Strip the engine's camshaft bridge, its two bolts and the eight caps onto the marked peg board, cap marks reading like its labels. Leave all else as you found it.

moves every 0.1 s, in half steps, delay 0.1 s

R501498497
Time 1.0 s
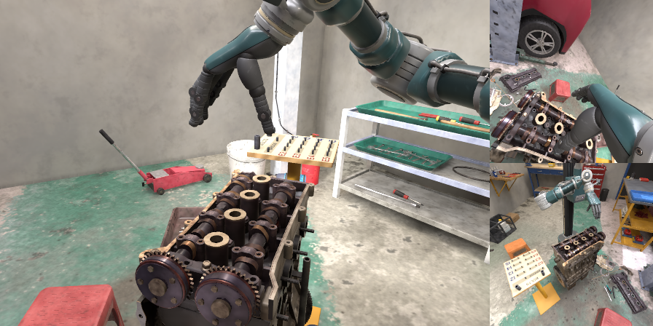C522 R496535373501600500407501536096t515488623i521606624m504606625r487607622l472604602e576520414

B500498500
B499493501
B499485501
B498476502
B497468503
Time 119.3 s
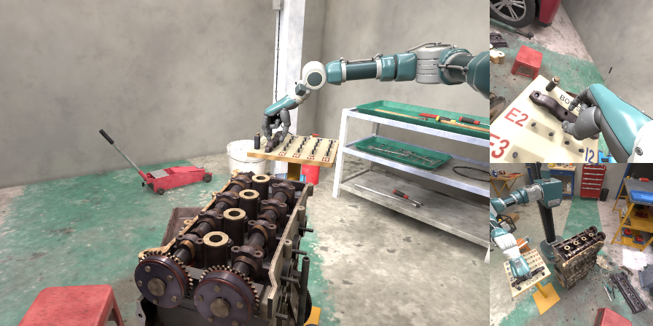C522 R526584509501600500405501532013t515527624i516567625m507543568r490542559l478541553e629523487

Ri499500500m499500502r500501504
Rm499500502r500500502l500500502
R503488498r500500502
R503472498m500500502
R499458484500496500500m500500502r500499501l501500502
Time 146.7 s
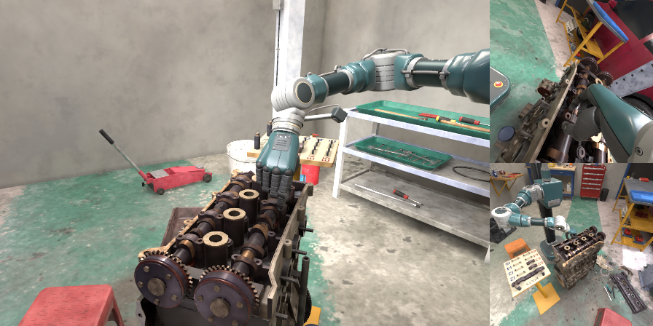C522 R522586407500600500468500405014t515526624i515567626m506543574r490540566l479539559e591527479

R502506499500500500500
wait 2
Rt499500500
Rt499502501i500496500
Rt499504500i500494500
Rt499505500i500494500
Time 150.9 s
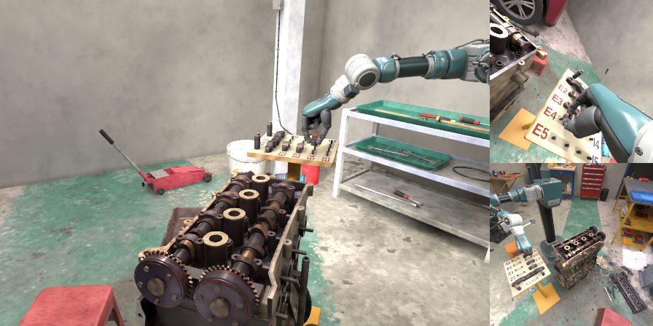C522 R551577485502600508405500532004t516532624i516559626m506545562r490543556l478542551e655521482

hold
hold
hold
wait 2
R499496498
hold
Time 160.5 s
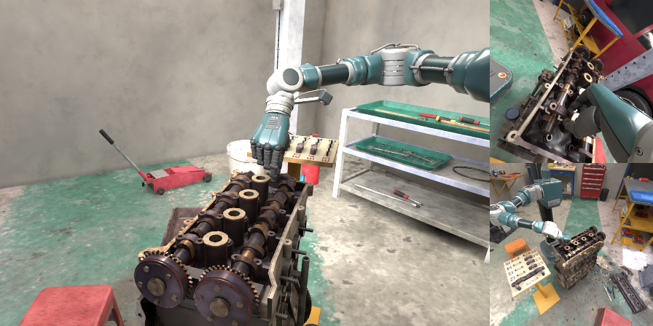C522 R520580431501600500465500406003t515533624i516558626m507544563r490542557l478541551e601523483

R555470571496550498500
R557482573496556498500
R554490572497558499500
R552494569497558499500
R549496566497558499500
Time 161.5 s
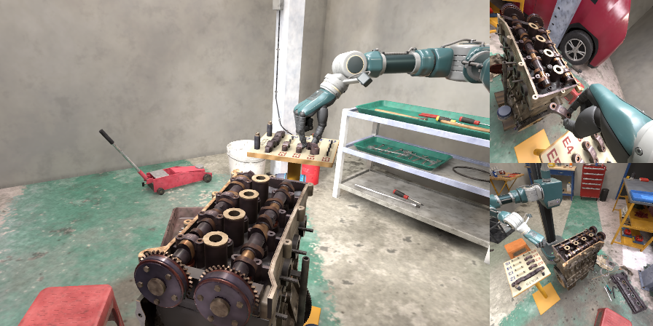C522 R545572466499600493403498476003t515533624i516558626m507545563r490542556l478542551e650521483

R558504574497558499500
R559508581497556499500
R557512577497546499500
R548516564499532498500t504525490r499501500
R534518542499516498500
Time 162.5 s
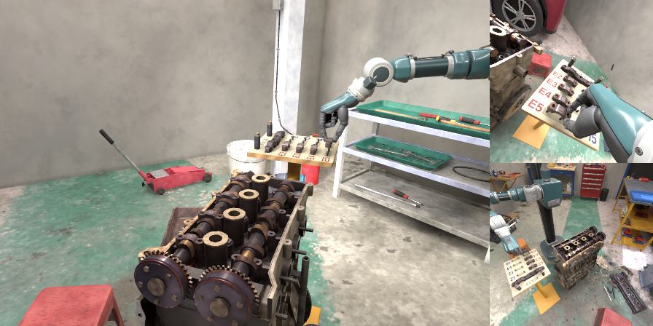C522 R565578492496600492405499532003t515533624i516558626m507545563r490543556l478542551e670520475

hold
R501500494503500501500
R501504494504500499500
R503508493
R501510494502500499500
R501510497
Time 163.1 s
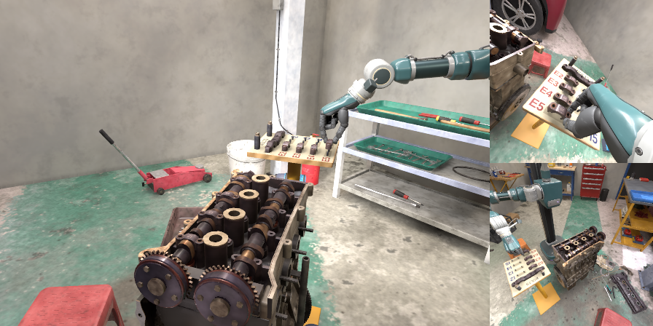C522 R565579491497600494405499532003t515533624i516558626m507545563r490543556l478542551e670520475

R501510497
R501512497
R501512497
R501512497
R501512497
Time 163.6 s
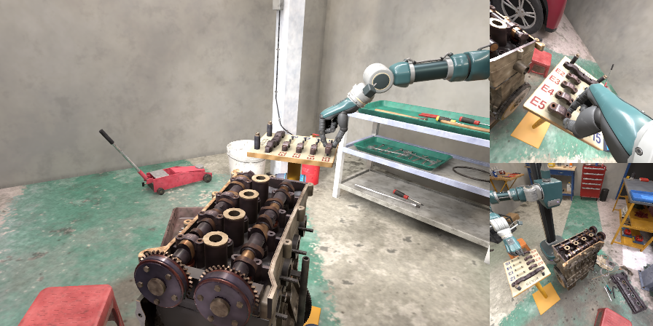C522 R565583491497600494405499532003t515533624i516558626m507545563r490543556l478542551e669520475

R501508497
R501504497
hold
hold
Rt503522492i504477490
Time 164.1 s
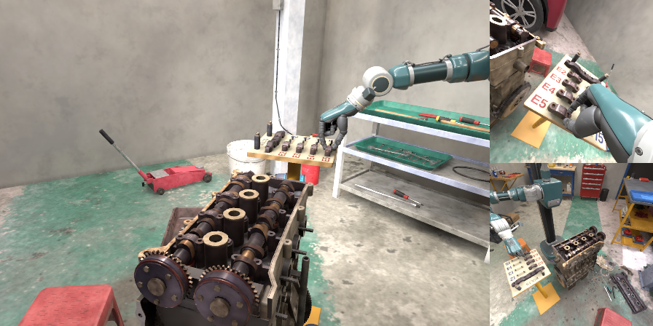C522 R565584491497600494405499532003t515533624i516558626m507545563r490543556l478542551e669520475

Rt501510497i502489496
Rt500499500i499500500
Ri499501500
Rt500498500i499501500
Rt500498500i500502500
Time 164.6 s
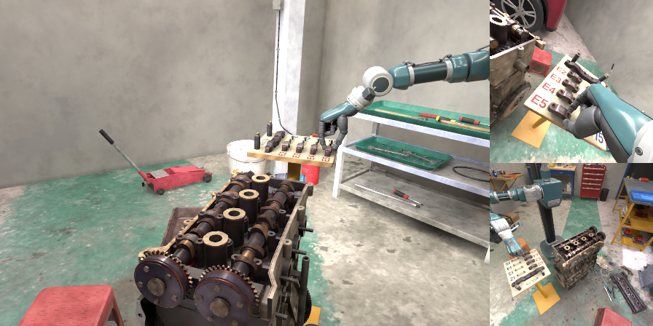C522 R565584491497600494405499532006t515531624i516561626m507545563r490543556l478542551e669520475

Rt500497500i499503500
Rt500495500i499507499m500499505r500498503l501498504
Rt500497500i500505499m500499504r500499503l500499503
Rm500499508r500498506l501498506
Rr500499503l500499503
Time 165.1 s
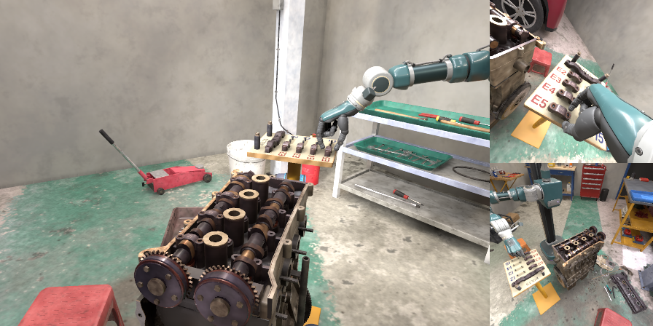C522 R565584491497600494405499532013t515527624i515567625m507544567r490542559l478540554e669520475

Rm500501504l500500503
Rm500500502r500500502l500500502
Rm499500502
Rm499500502r500500502l501500502
Rm500500502r500500502
R501486497r500500502l501500501
R501468497
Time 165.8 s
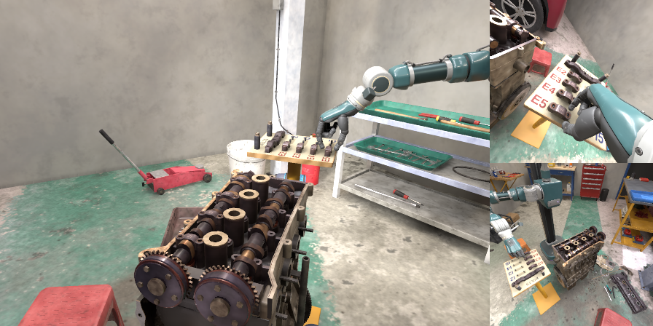C522 R565584491497600494405499532014t515527624i516567625m506543573r490541564l478540559e669520475

R488452486501490502500r500499501
R471448469503476501500
R446456445503460501500
R425468428503446501500
R417482421503440501500
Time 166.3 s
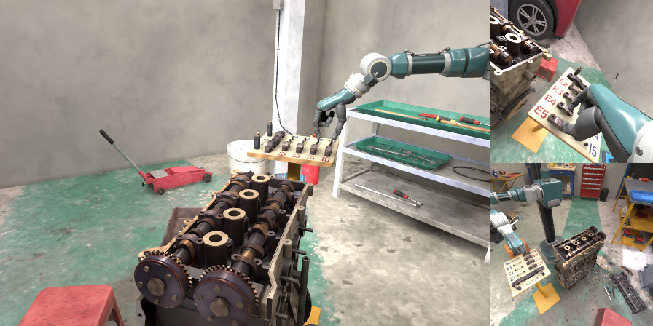C522 R559574486497600495401498517014t515527624i516567625m507543574r490540566l479539559e666520477

R420490424503438501500
R426494427503438501500
R428496430503438501500
R431498431503438501500
R431498431503438501500
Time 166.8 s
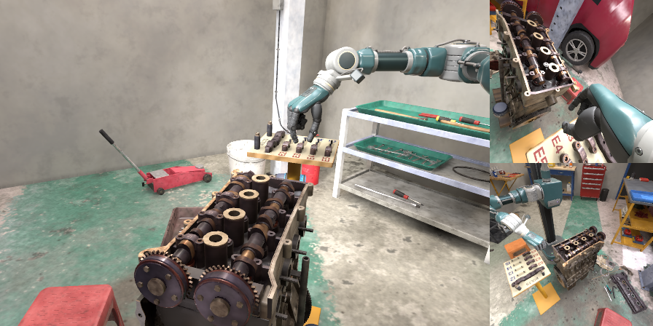C522 R539571467500600496407498462014t515527624i516567625m507543574r490540566l479539559e641522485

R429500427504438502500
R428502426504438502500
R423508422503438501500
R418514418503438501500e360474472
R421524423503448501500e373472463
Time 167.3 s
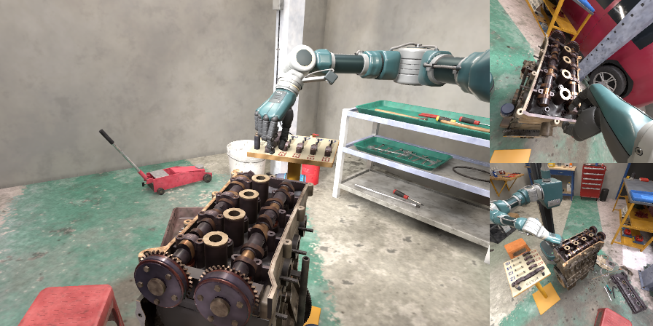C522 R520572449501600499442499419014t515527624i516567625m507543574r490540566l479539559e610525485

R433532437504462502500
R460542455501478502500
R480534477
R494520492
R501508497
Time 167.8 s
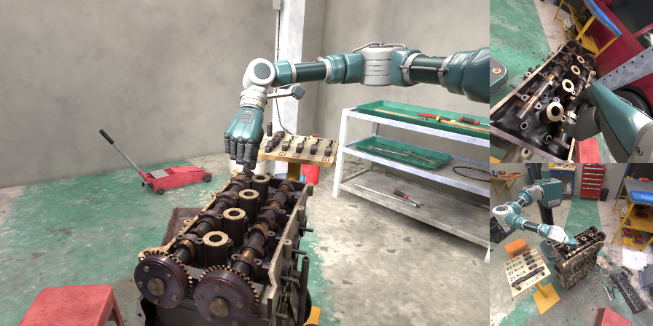C522 R505580435501600500468500405014t515527624i516567625m507543574r490540566l479539559e588524477

hold
hold
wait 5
R503508501
R503518501501500497500
R501524502
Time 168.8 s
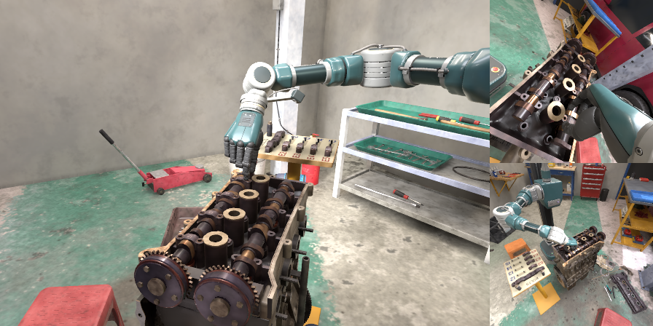C522 R505582436500600500468500405014t515527624i516567625m507543574r490540566l479539559e588525477

R502520499
R501516497
R501512497
hold
hold
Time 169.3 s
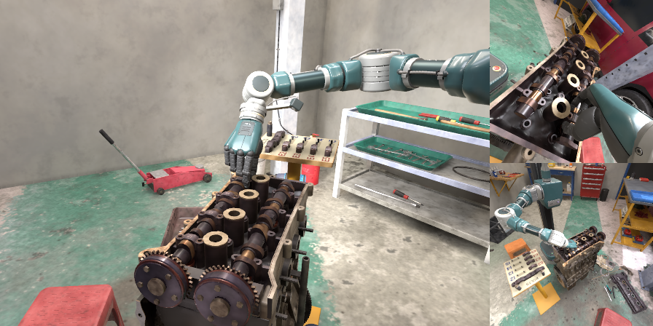C522 R505587436501600500468500405014t515527624i516567625m507543574r490540566l479539559e587527477

hold
Rt499504500i499496500
Ri500496500
Ri500496500
Rt499504500i500496500
Ri500496500
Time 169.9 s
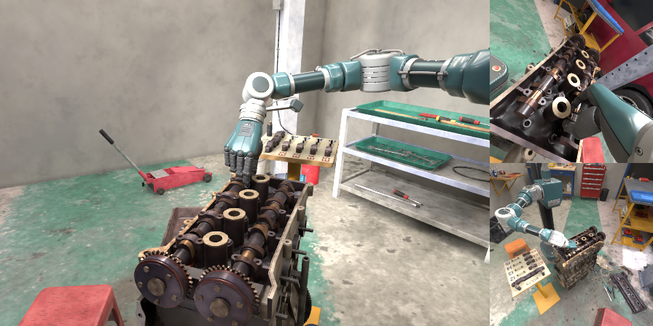C522 R505587436501600500468500405008t515530624i515564625m507543574r490540566l479539559e587527477

Rt499503500i500496500
Rt499500500i500499500
Rt500509497i501491497m500500499r500500499l500500499
Rt501518494i503482493m500500497r500500497l500500497
Rt502521492i504480492
Rt501513496i502487496m500500497r500500497
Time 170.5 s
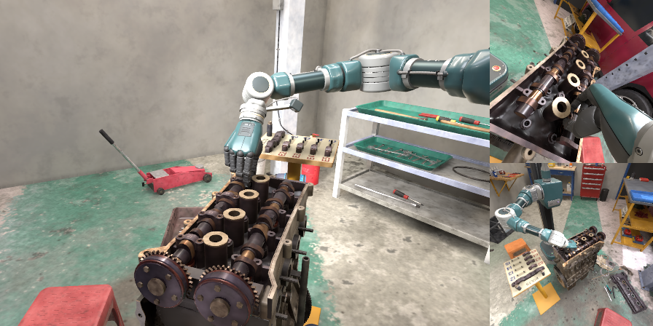C522 R505587436501600500468500405003t516533624i516560625m507543573r490540565l479539558e587527477

Rt500509497i501491497m500500497r500500497l501501498
Rm500500497l501501498
Rm500500497r500500497l501501498
Rm500500497r500501497l500500498
R502494499
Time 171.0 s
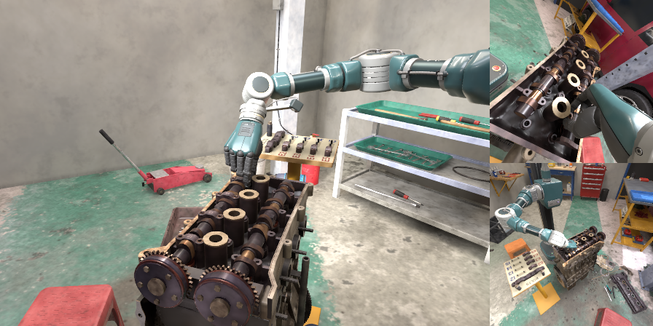C522 R505587436501600500468500405003t516533624i516560625m507543568r490540560l479540555e587527477

R502484499m500500497r500501498l500500498
R504466499501502502500
R506448501501506502500e513470508
R522440519501516502500m500501498r500501499l500501499
R548446545501532502500
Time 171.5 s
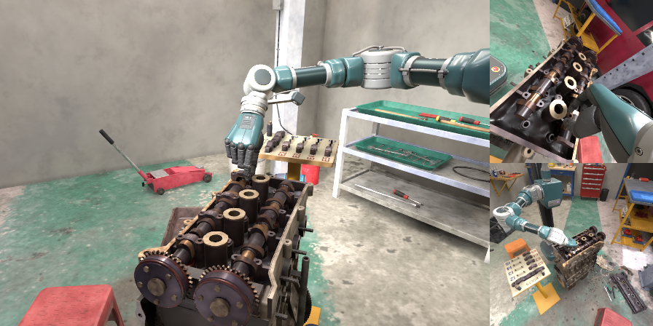C522 R505582436501600500466501406003t515533624i516560625m507544565r490541557l478541552e589524478

R569462569501546502500t502511497i502489496r500501499l500501499
R579476577503556501500t502513496i502486495r500501499
R578488575503558501500t503516495i503484494
R575492572504560502500t502519493i503482493e621492515
R572496570504560502500t502521492i504480492r499501500
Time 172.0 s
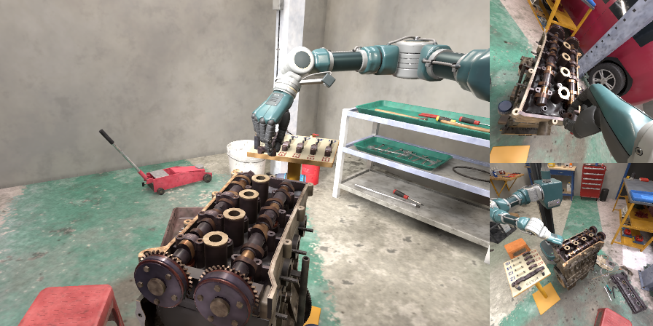C522 R522573453500600502432502427003t516533624i516560625m507545563r490542556l478542551e616520486

R570498568504560502500t502523491i504478490
R568500568504560502500
R569498569504560502500i501477490
R569498569504560502500t505522491
R573500572504560502500
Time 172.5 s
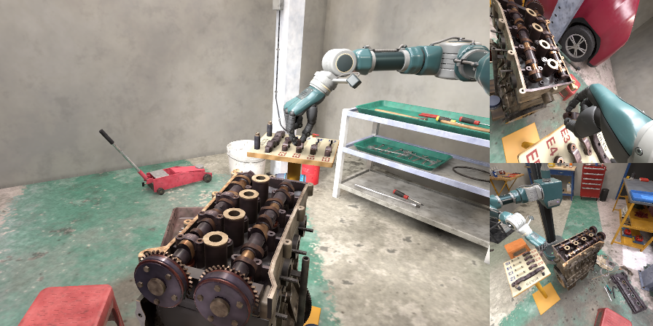C522 R540572471500600506404501472002t513535623i521559625m507545563r489543556l478542551e643520485

R578502575504558502500t507519493i499481492
R583504584504558502500t507511497i498487495m500501499r500500499
R581508580503550501500t506508498i498490497e571510466
R572514570503536501500i501491497e557510471
R552518552502520499500t499510497e539508479
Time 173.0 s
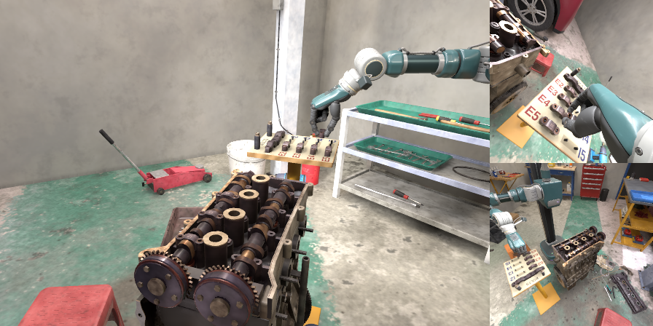C522 R560573492502600508403500523004t519533624i516560625m507545562r490543556l478542551e665522478

R530520530
R513516513
hold
R502502499
hold
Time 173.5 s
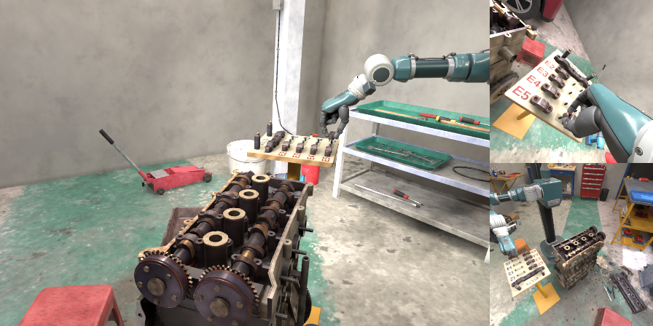C522 R568577500503600509405500532004t518533624i516560625m507545562r490543556l478542551e670523474

hold
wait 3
R498498497t499509497
hold
hold
hold
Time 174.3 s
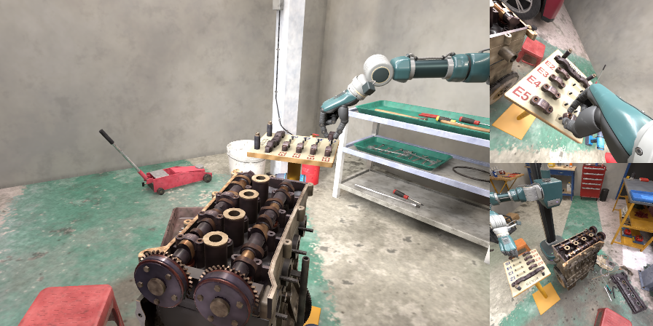C522 R567577500503600509405500531004t517533624i516560625m507545562r490543556l478542551e670523475

R502500496501500502500
R502506496
R502510496499498503500
R501510497
R501510497
